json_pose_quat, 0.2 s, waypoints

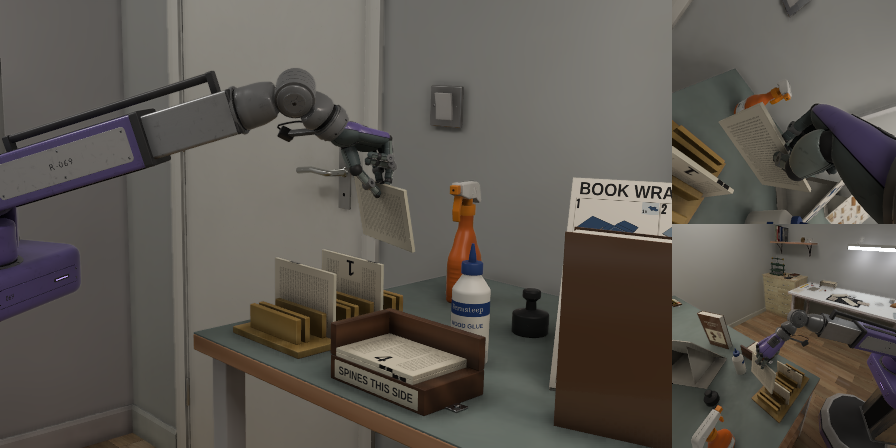R 747 216 252, 39 -1 -92, 47 86 19, 1, tips 15 41 121, 23 59 122, 4 55 123, -7 29 64, -17 31 57. Base. Camera 1195 -1304 487, -32 93 -19, 94 33 1
{"arm": {"position": [0.747, 0.216, 0.252], "rotation": [0.191, 0.261, 0.945, 0.049], "gripper": 0.001, "thumb": [0.015, 0.041, 0.121], "index": [0.023, 0.059, 0.122], "middle": [0.004, 0.055, 0.123], "ring": [-0.007, 0.029, 0.064], "little": [-0.017, 0.031, 0.057]}, "base": [0.000, 0.000, 0.000]}

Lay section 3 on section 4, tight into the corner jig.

{"arm": {"position": [0.765, 0.168, 0.273], "rotation": [0.215, 0.265, 0.932, 0.123], "gripper": 0.000, "thumb": [0.012, 0.063, 0.110], "index": [0.022, 0.049, 0.119], "middle": [0.005, 0.040, 0.115], "ring": [-0.008, 0.029, 0.063], "little": [-0.017, 0.031, 0.058]}}
